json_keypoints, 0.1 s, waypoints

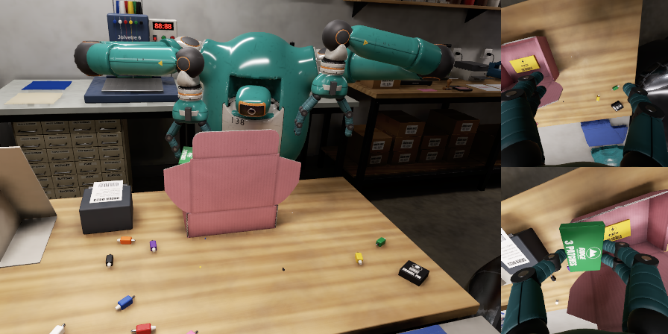R 384 -143 179, 5 2 -100, -9 100 1, 50, tips 0 -35 145, 12 33 146, -12 33 147. L 332 201 258, 2 0 -100, -9 100 -1, 119, tips 0 68 146, 12 -68 147, -12 -68 147. Base. Camera 1254 65 564, -90 -5 -43, -8 100 5
{"right": {"points": [377.1, -145.0, 299.0, 386.6, -177.9, 178.7, 380.4, -107.9, 179.6], "thumb": [0.0, -34.6, 145.4], "index": [11.5, 32.6, 146.5], "middle": [-11.5, 32.7, 146.6]}, "left": {"points": [329.9, 201.0, 377.6, 325.8, 269.9, 257.2, 338.8, 131.3, 258.0], "thumb": [0.0, 68.3, 146.2], "index": [11.5, -68.1, 147.0], "middle": [-11.5, -67.7, 147.2]}, "base": [0.0, 0.0, 0.000]}

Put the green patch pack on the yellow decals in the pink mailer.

{"right": {"points": [373.1, -101.9, 270.2, 393.1, -121.4, 150.2, 381.4, -67.4, 152.3], "thumb": [0.0, -25.8, 144.0], "index": [11.5, 25.7, 145.5], "middle": [-11.5, 25.8, 145.6]}, "left": {"points": [361.1, 231.7, 354.5, 353.4, 298.5, 234.6, 379.9, 166.9, 234.7], "thumb": [0.0, 66.9, 145.6], "index": [11.5, -64.1, 146.0], "middle": [-11.5, -64.7, 146.2]}, "base": [-0.1, 0.6, 0.000]}
